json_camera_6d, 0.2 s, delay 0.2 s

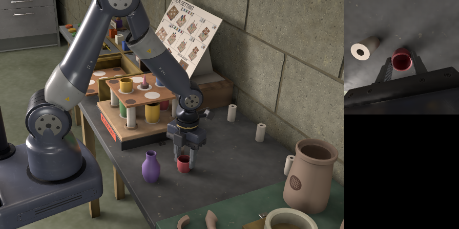R 39 140 1237, -3 87 49, 80 32 -51, 43. Base. Camera 760, 3 -87 -49
{"arm": {"position": [0.039, 0.140, 1.237], "rotation": [0.601, -0.375, 0.706, 0.798, 0.319, -0.511], "gripper": 0.043}, "base": [0.000, 0.000, 0.000]}

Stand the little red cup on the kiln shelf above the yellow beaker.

{"arm": {"position": [0.038, 0.102, 1.222], "rotation": [0.601, -0.375, 0.706, 0.798, 0.319, -0.511], "gripper": 0.037}, "base": [0.000, 0.000, 0.000]}
